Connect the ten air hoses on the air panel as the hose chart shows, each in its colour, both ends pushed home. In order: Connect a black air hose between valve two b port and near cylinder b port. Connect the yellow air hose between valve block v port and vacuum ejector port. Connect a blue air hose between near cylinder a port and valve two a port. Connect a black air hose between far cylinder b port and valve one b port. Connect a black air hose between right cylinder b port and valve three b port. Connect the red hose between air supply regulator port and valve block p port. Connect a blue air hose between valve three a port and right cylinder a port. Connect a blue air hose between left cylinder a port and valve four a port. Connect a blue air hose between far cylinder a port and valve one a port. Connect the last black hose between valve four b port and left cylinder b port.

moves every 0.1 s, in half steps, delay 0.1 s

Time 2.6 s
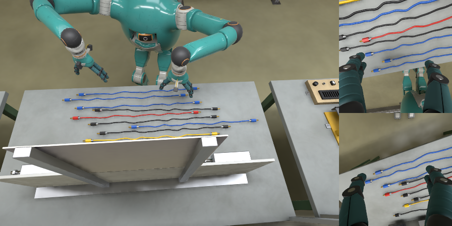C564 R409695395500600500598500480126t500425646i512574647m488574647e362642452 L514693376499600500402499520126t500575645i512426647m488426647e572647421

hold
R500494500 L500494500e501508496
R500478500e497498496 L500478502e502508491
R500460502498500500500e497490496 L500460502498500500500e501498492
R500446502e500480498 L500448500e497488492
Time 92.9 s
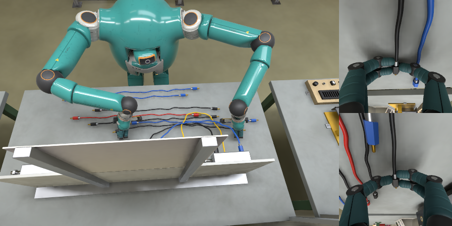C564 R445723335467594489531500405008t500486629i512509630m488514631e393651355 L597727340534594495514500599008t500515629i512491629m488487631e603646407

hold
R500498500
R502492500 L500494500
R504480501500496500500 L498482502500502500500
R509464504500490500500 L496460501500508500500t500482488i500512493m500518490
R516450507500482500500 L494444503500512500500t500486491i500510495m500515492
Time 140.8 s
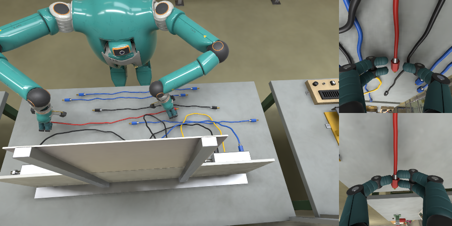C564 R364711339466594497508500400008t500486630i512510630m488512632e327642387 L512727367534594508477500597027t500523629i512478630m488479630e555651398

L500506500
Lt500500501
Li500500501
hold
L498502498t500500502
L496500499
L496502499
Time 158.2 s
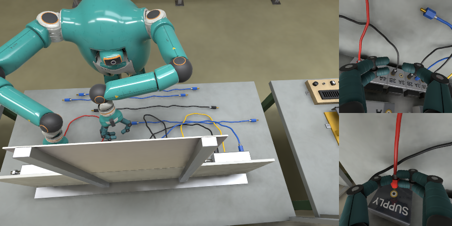C564 R384715300475592470594531516008t500486630i512510630m488512632e338647358 L452699320514594469591500541023t500521629i512480630m488481630e513640364

R502492477504500499500
R502494477
R501498482
R501504482t500517488i500488493m500484491
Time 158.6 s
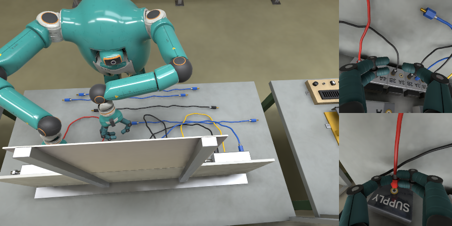C564 R384714297475593472594531517008t500486630i512510630m488512632e340647357 L452699320514594469591500541023t500521629i512480630m488481630e513640364

R499508482t500519487i500487492m500482490
R499506484t500521485i500485491m500481488
R499502486
R500500490
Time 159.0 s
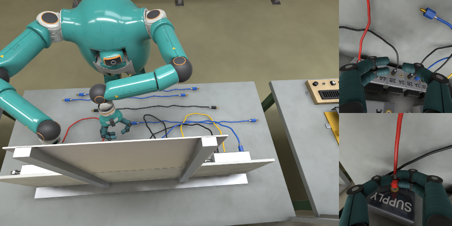C564 R384715293475593472594531517007t500486631i512510630m488511632e342648356 L452699320514594469591500541023t500521629i512480630m488481630e513640364

R500500490
hold
R501500492
hold
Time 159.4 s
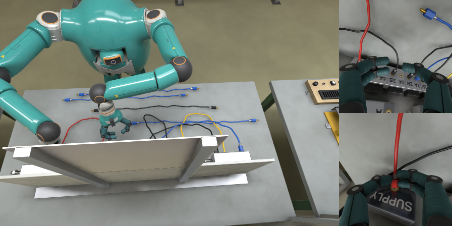C564 R384715292475592472594531517007t500486631i512509630m488512632e343648356 L452698320514594468591500541023t500521629i512480630m488481630e513640364

hold
R501498492
R502498487
R503498483
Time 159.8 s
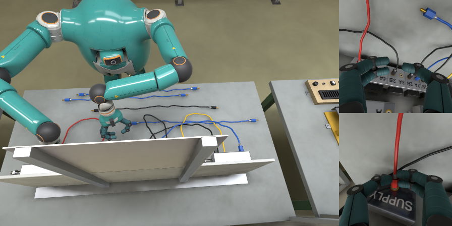C564 R384715292475592472594531517007t500486631i512509630m488512632e343648356 L452699320514594468591500541023t500521629i512480630m488481630e513640364

R502498479
R502498477
R502498475
R502498477
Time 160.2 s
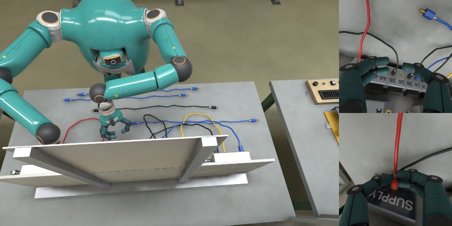C564 R385715290474593472594531517007t500486631i512509630m488512632e344649355 L452698320514594468591500541023t500521629i512480630m488481630e513640364

hold
hold
hold
R501498494e498490502
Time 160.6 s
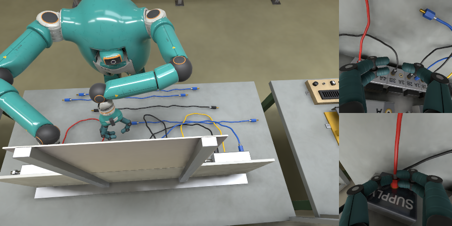C564 R385715290474593472594531517007t500486630i512510630m488512632e345649355 L452698321514594468591501541023t500521629i512480630m488481630e513640364

R501498504
R501498506
hold
R501500504
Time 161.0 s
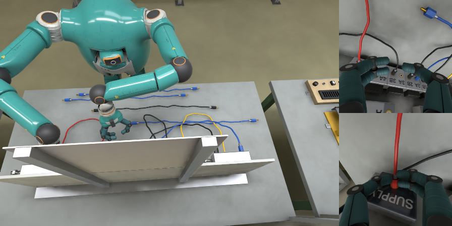C564 R385714290475592471594531516007t500486631i512509630m488511632e344647356 L452699320514594469591500541023t500521629i512480630m488481630e513640364

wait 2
Rm500481488
Rt500515489i500491494m500487491
Rt500503496i500502498m500499496
Rt500494499i500509500m500507498
Rt500493500i500510501m500508499
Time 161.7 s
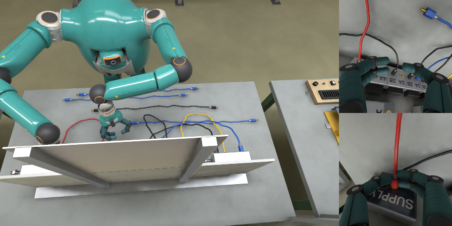C564 R385715290475592471594531516009t500485630i512511630m488512631e344647356 L452699320514594469591500541023t500521629i512480630m488481630e513640364

Rt500493500m500508500
Rt500495500i500504501m500504501
Ri500501500m500501500
hold
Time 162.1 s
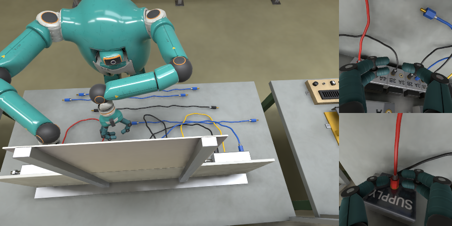C564 R385715291475593471594531517025t500478630i512520631m488520631e344647356 L452699320514594469591500541023t500521629i512480630m488481630e513640364

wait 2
R502490502t500498499i500502500m500502500 L507496503500498500500t500502500i500498500m500498500
R505478505 L516490507500494500500
R510460512t500499500 L529478515500492500500
R516444521500504500500 L543470525500488500500
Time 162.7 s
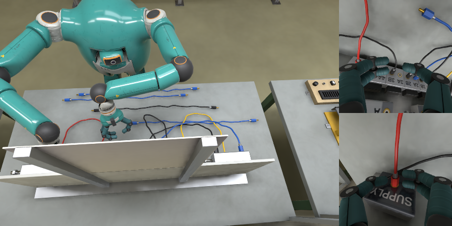C564 R385712291475593471594530517028t500476629i512521631m488521631e343646356 L453698321514594469590500543026t500522629i512479630m488480630e514639364

R523436536498516498500 L557458534500484500500
R525438548495526497500t500501500 L570452538502480500500
R524446554495532497500 L579452540502478500500
R523450557495538495500t500501500 L583456542500478500500
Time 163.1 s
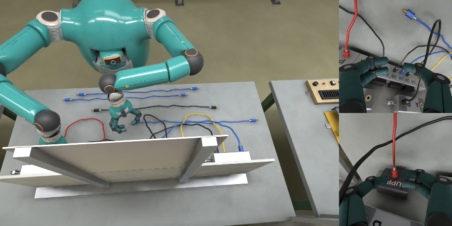C564 R389700298474592472595529506028t500477629i512522631m488522631e343640357 L465689327518594471585501553027t500523629i512479630m488479630e525634370

R521450559493540495500e507466505 L589464540500478498500
R522458555493538497500 L594476535502476498500e563480555
R527468548493538497500 L599494528502476500500
R530474543493538495500e524472500 L600504522502478500500
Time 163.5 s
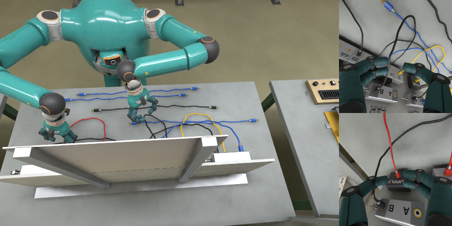C564 R394689310469592476594526478027t500477629i512522631m488522631e345634358 L485681336523594474575501567027t500523629i512478630m488479630e539630381

R536482542495538495500e531466500 L600514522502478500500
R542490539495536495500e536474497 L599516520500478500500
R545500534495536495500e544476496 L601520518500478500500
R549508532495538495500e550480495 L601520518500480498500
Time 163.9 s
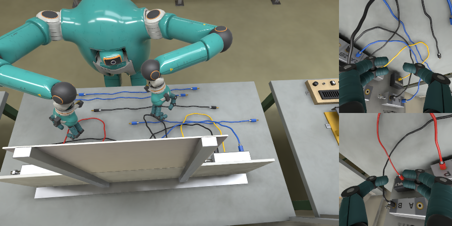C564 R402685320466592480585521452027t500477629i512522631m488522631e351628357 L507684341526594478562501578027t500523629i512478630m488479630e553631395

R554516527493538495500 L601518520500480498500
R559524524493536495500 L601518520500478500500
R561532523495536495500 L601520518500478500500
R561534521495538495500 L599518518500478500500
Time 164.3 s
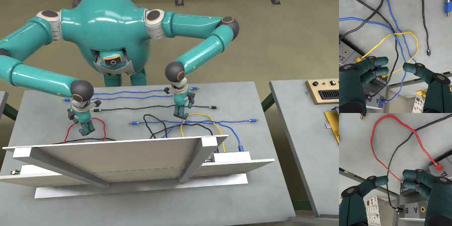C564 R413688326464592485569515429027t500477629i512522631m488522631e363627356 L529688346529594483549500587027t500523629i512478630m488479630e562633411

R561534521493538495500 L599518518502478498500
R559532524493536495500 L601520518500480498500
R559534524493536493500e555514498 L601520520500480500500
R558534526493536493500 L601518518500478500500
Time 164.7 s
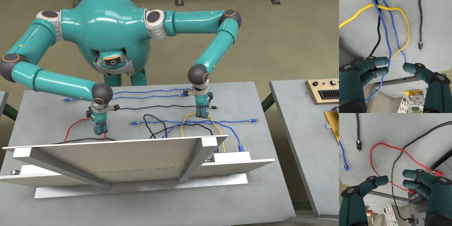C564 R426696331463592490546509412027t500477629i512522631m488522631e376631354 L551692350532594488534500594027t500523629i512478630m488479630e566633423

R556532526493536495500 L600522512500478500500
R551532525495534495500 L598528504500478498500
R545530522495530495500 L596536490500478498500
R536524518495524497500 L589544475500476500500
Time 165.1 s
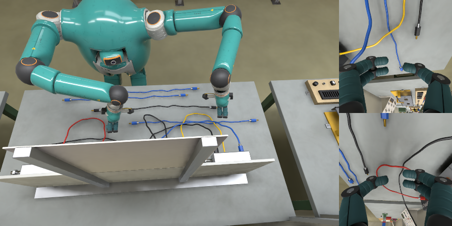C564 R439703337465593495521503402027t500477629i512522631m488522631e387635354 L573697353533594494518500598027t500523629i512478630m488479630e567634429

R523514512498516498500 L581548463500476500500e494518448
R514508508498510498500 L571550456500480498500e491520439
R507504503 L557542457498484498500
L542538464500486498500
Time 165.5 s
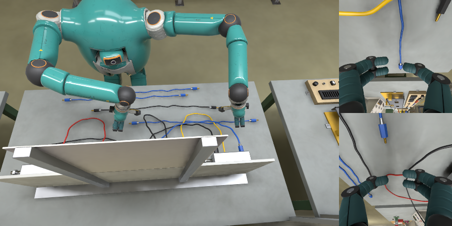C564 R444706340466594497508500400027t500477629i512522631m488522631e392637355 L591707346534594500501500600027t500523629i512478630m488479630e566638419

R500500500 L527524473500490498500
L516516485
L507506495498498500500
L502502498
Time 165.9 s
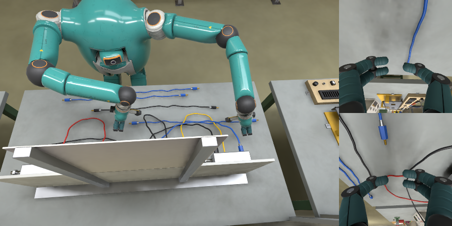C564 R445707340466594497508499400027t500477629i512522631m488522631e392638355 L599713341534594503493499600027t500523629i512478630m488479630e564642410

hold
hold
B499502500
B495508500
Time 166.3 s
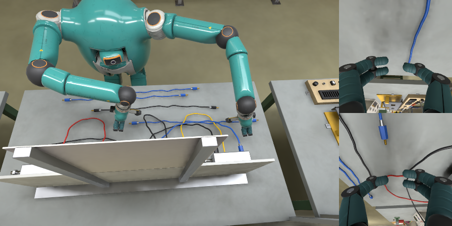C564 R445707340466594497508499400027t500477629i512522631m488522631e392638355 L599713341534594502493500600027t500523629i512478630m488479630e564643410

B491517500
L505500503500500500500 B487524500
B484528500
B483530500
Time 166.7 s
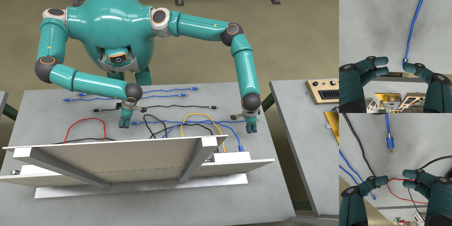C564 R452707345466594497508500400027t500477629i512522631m488522631e398638359 L606713346534594502493500600027t500523629i512478630m488479630e570643414

B485528500
B488522500
B492515500
B496506500
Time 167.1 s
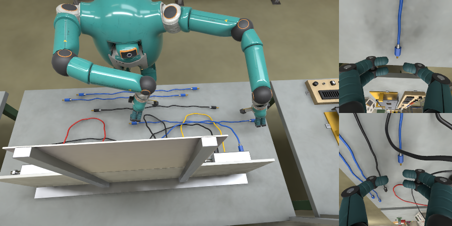C564 R464707352466594497508499400027t500477629i512522631m488522631e410638366 L618714353534594502493500600027t500523629i512478630m488479630e581643422

hold
hold
hold
hold
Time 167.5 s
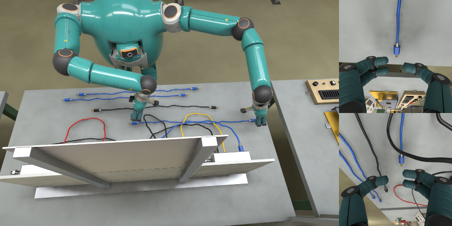C564 R463707352466594497508499400027t500477629i512522631m488522631e411638367 L617713353534594502493500600027t500523629i512478630m488479630e583643423

hold
hold
hold
R501506494
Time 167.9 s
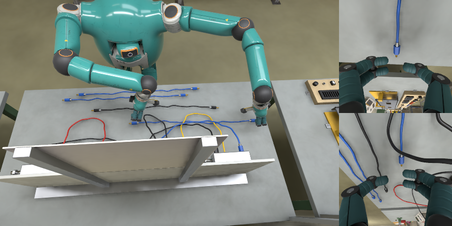C564 R464707352466594497508499400027t500477629i512522631m488522631e411638367 L618713353534594502493500600027t500523629i512478630m488479630e583643423

R502516489
R501528482
R500536478
R501530482
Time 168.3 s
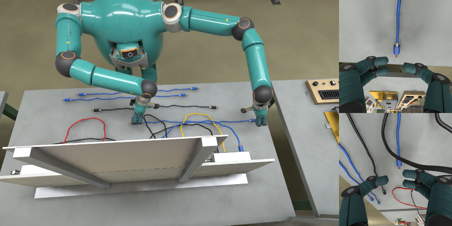C564 R464711349466594497508500400027t500477629i512522631m488522631e412640367 L618713353534594502493500600027t500523629i512478630m488479630e583643423

R502520487
R501510494
R502504498
hold
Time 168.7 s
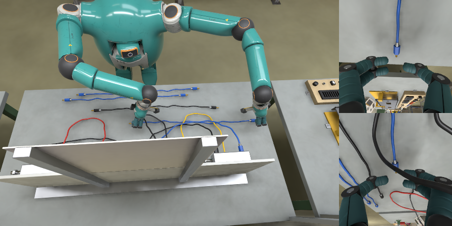C564 R464715347466594497508500400027t500477629i512522631m488522631e413643367 L618713353534594502493500600027t500523629i512478630m488479630e583643423

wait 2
R498506500 L498508500
R496516499502498500500 L496518503
R496532499 L494532503
R494544499500496500500 L495544505500498500500
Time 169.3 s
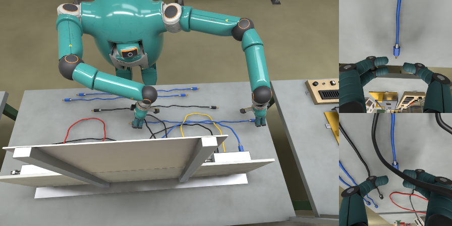C564 R464717347466594497508500400027t500477629i512522631m488522631e413644367 L617715353534594502493500600027t500523629i512478630m488479630e583643423

R496548499 L495550505
R498544500 L496546503
R500532500 L498534500
R500520500 L500520500
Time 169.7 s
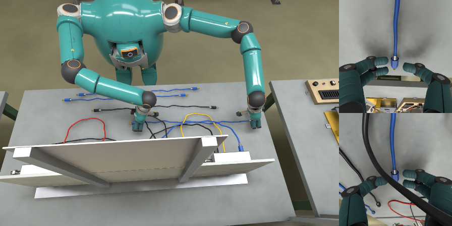C564 R463726347466594497510500401027t500477629i512522631m488522631e413650366 L616725354534594503492500600027t500523629i512478630m488479630e583647422

R500510500 L500508500
Re502494502
Li500499501
hold
